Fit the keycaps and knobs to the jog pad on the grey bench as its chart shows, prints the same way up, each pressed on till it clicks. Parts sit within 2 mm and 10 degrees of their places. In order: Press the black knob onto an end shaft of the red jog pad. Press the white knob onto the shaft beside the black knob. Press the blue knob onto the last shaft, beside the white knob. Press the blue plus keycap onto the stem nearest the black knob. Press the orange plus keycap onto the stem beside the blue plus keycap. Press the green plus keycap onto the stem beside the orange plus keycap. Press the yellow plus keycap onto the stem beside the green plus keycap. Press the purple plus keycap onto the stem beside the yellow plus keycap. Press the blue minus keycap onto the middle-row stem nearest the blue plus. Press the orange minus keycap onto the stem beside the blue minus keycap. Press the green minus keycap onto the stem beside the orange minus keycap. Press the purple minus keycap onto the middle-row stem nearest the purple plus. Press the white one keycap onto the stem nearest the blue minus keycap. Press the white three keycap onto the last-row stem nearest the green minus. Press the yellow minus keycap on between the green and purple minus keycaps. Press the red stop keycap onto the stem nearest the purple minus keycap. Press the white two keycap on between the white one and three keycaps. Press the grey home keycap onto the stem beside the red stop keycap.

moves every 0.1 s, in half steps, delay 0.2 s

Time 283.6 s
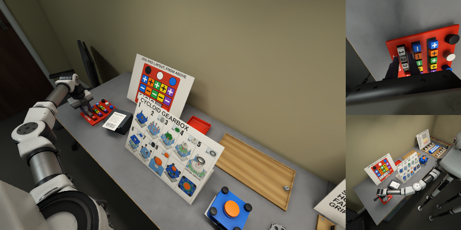C548 R379670412500600500564500576025e391605322

R546400478502514500500
R561398469502524502500
R569404465502532502500
R575410466502540502500
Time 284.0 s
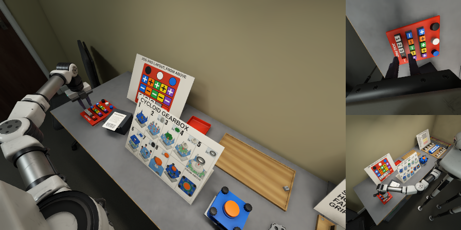C548 R387651407499600501571500570025e386594316

R577414466502544500500
R577420466502546500500e492466479
R577424466504548500500
R579426466504548502500
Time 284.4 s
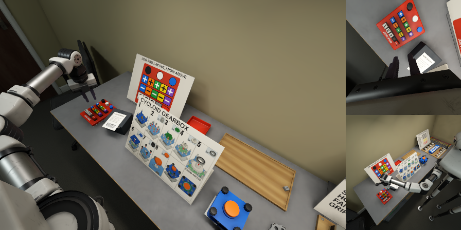C548 R403633400498600504589500545025e383585310

R583428468504548502500
R587430469502548500500
R589432469502550498500
R591436469504550498500
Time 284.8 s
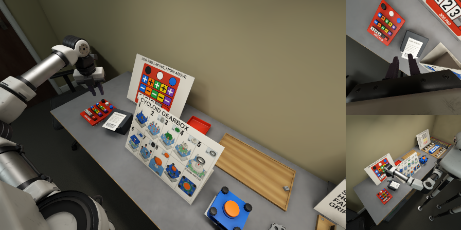C548 R420617393498600507599501512025e383577308

R591440471504550498500
R592444473504550498500
R596450478504552498500
R598458480504554498500
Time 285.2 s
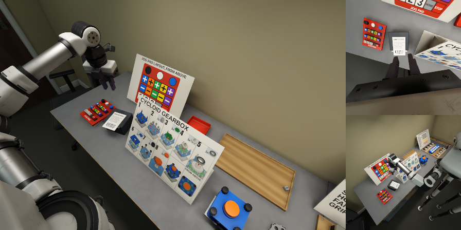C548 R439604386502599510597500475025e387572309

R598466480504554498500
R600474484504556496500
R601480486502558496500
R601490486502558496500
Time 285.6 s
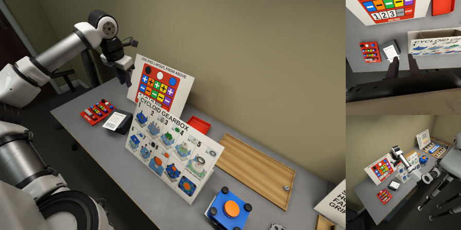C548 R460597382508599511579501439025e394570316

R601498486504556494500
R603506486502554494500
R608514484502550496500
R614522481502542496500
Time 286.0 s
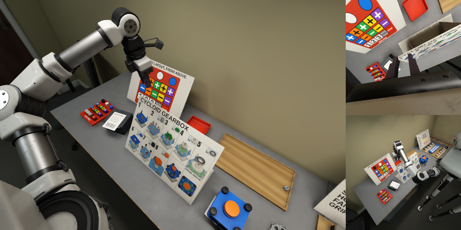C548 R482596379515599508548500412025e404572326

R618530477500534496500
R618534473500524496500
R621538469500516498500
R621542463
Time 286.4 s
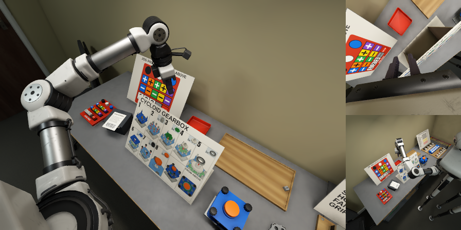C548 R506602374519598504524500403025e417575335

R620544459
R618544455e582512527
R616544451e586514523
R615544447
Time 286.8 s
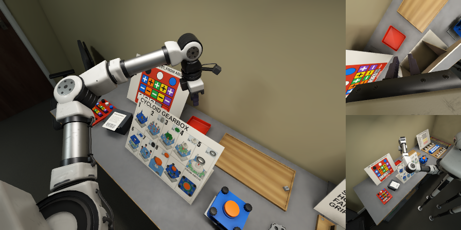C548 R532611366519598504521500402025e435576342

R613542443
R611540441
R611542439
R609542436
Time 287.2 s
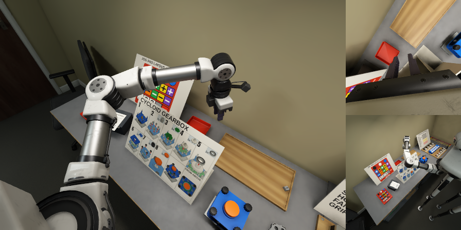C548 R556620354519598504521500402025e455578344

R610542434
R610542432
R608542432
R606542432500500500500
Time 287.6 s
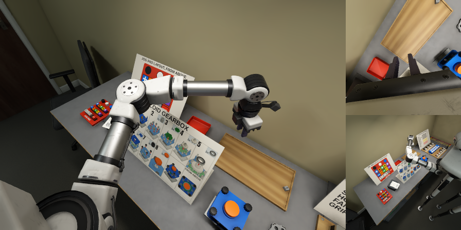C548 R579629340519598504521500402025e477581342

R606542432
R606542430
R604544430
R604546430
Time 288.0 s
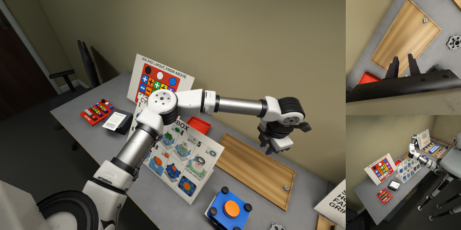C548 R601638325519598504521500402025e500585333

R600548432
R587546439
R572544450
R547540468
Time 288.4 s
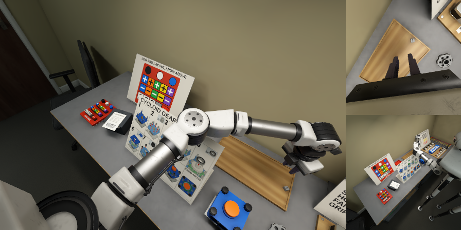C548 R622647310519598504520500402025e520591318

R523534486
R508524499500500500500
R502516500
R500508500
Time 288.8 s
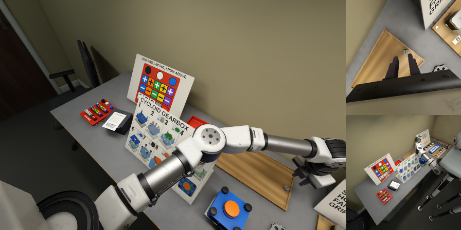C548 R628654306519598504520500402025e527596311

hold
hold
hold
Re502490498
Re498470496
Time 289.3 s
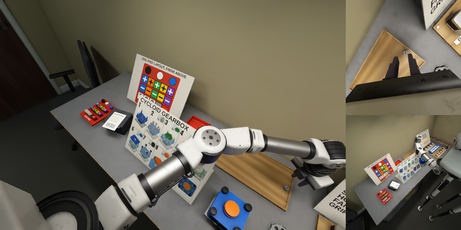C548 R628656306519598504520500402025e527596311

Re501460492
R500500498e503462488
Re503460484
Re503460482
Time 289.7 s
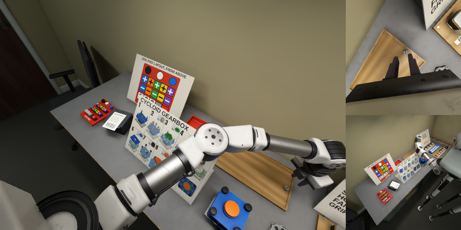C548 R628656306519598504520500402025e527590309

R500498500e503464482
Re503478486
hold
hold
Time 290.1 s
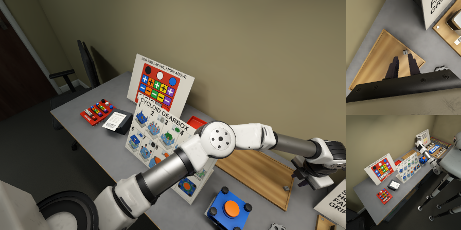C548 R628655306519598504521500402025e528583306

hold
R500518500
R502538498
R502556498
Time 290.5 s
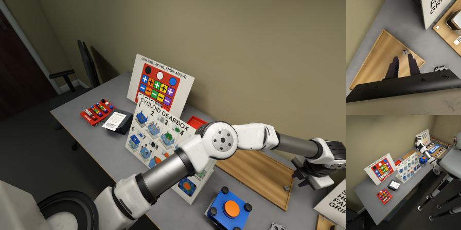C548 R628656306519598504521500402025e528583306

R502562498
R500562498500498498500
R500556498
R500540500
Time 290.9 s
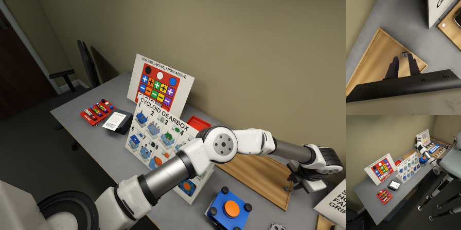C548 R629667305519598504521500402025e529590306

R500524502
R497512512
R494508522
R497510518
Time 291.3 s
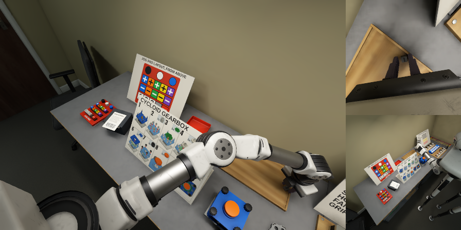C548 R629675305520598504521500402025e530593306

R500512506
R500510500
hold
hold
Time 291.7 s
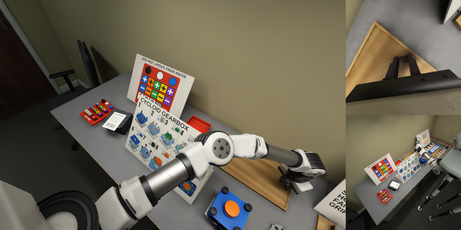C548 R628677308520598504521500402025e529594307

R500504500500500502484
hold
R500504500500500500500
hold
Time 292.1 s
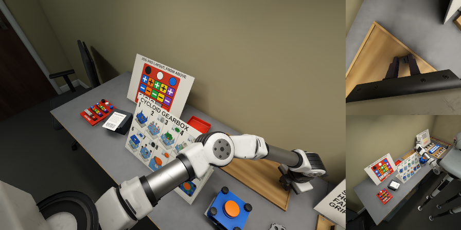C548 R628677308519598504521500402022e530595306

hold
hold
R498478500
R494450502
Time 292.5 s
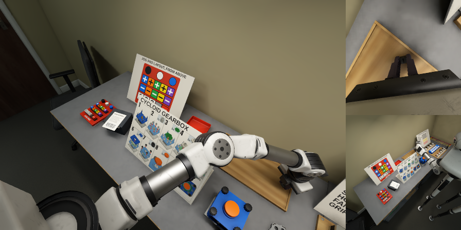C548 R628677309520598505522500402017e529594307

R474418518
R449404536500502500500
R426402550498504500500
R413412557498506500500e410432569
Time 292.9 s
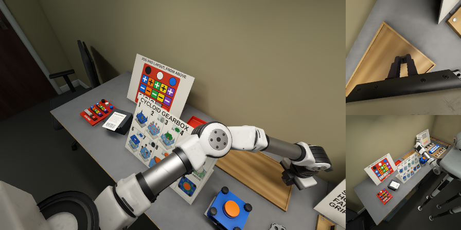C548 R623662312520598505521500402017e523583313

R405422561500506502500e400450570
R401428562500508502500e394474572
R399432564500508500500e390490570
R396436566498508500500e389498561
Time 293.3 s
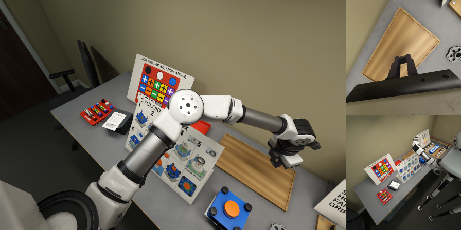C548 R603645324520598504517500401017e502572327

R394438566498510502500e389508553
R394440566500512502500e390506541
R392442566500512500500e391496529
R391444564500512500500e394506526
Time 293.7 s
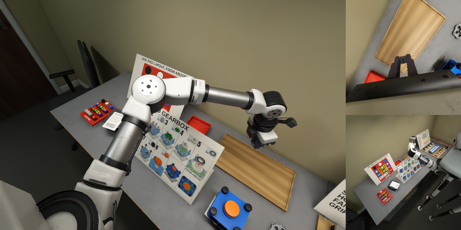C548 R582632338520598502509500400017e479572339

R389444563500512502500e396508518
R389446561500512502500e401502508
R389448561500512500500
R387448557500512500500
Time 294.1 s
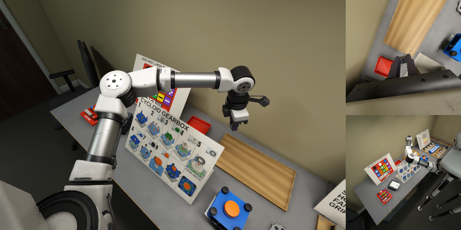C548 R559621351520598501501500400017e456572342

R385450557500512502500
R385450555500514502500
R383452553500514500500
R382454551500514500500
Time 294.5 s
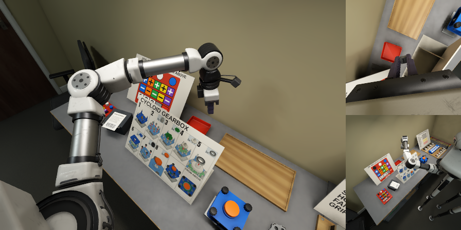C548 R535610363520598499492501400017e437571340

R380456549500516502500
R378460544500516502500
R376466542500516502500
R374470540500516500500e438492467
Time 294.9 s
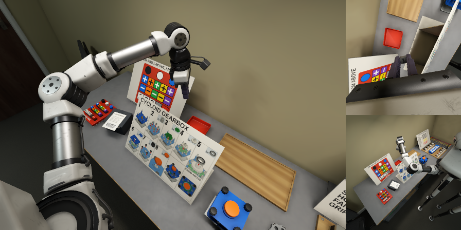C548 R510601373520598497481501402017e421571335

R373478538500518500500e442494467
R371486536500518502500e446504470
R371496534500518502500
R371506534500518500500
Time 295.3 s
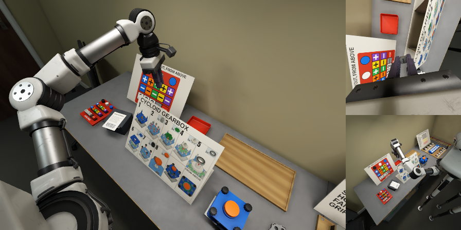C548 R483596382519598494468501405017e408571328

R373520532500518500500e454514472
R375532530500518502500e459502467
R377544528500516502500e460508469
R382554527500516500500e466506473
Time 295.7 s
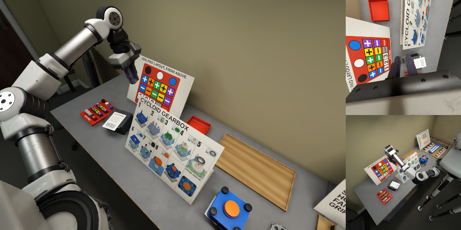C548 R456599389518598491456500410017e399574322

R387564527500516500500e470514478
R390572525502516502500
R394580526502514502500
R398586524500512500500
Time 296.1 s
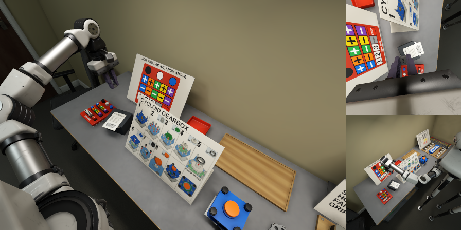C548 R432612394517598489446500416017e392578318

R402590524500512500500
R406594523502510502500
R410598523502508502500
R414600521500506500500
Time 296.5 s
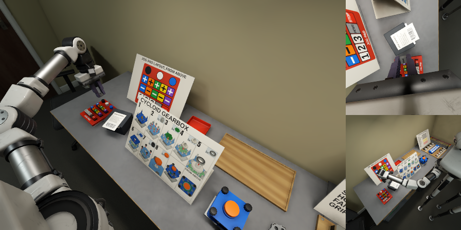C548 R411631400516598487439500421017e389588318

R422598520500506500500
R430594519
R445586516
R459574511
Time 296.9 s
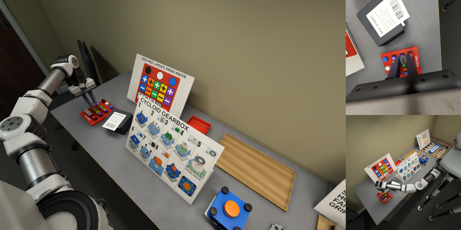C548 R394651404516598487435500424017e390598321

R475558508
R490546505
R498530502
R500518500
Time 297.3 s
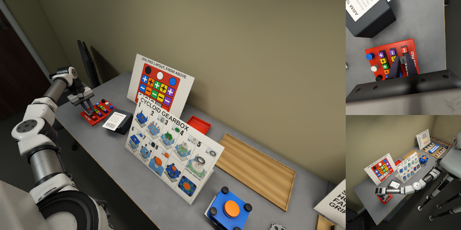C548 R388664405516598487435500424017e393604324

R500508500
hold
hold
hold
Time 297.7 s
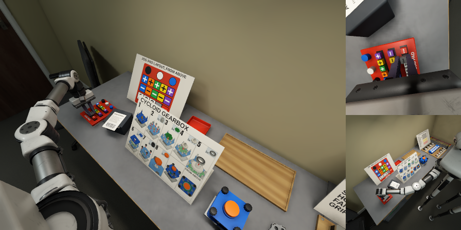C548 R387667405515598487435500424017e393606323

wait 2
R498506498
R496512494
R496516494
R498514498
R500512500
R502510500500500502510
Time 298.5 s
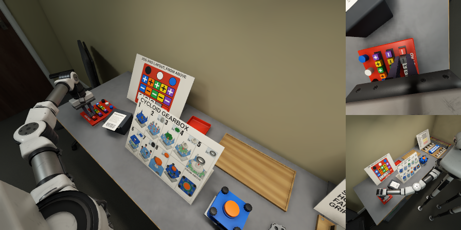C548 R387669405516598487435500424017e392607323

R502506500500500502506
R500502500500500500500
hold
hold
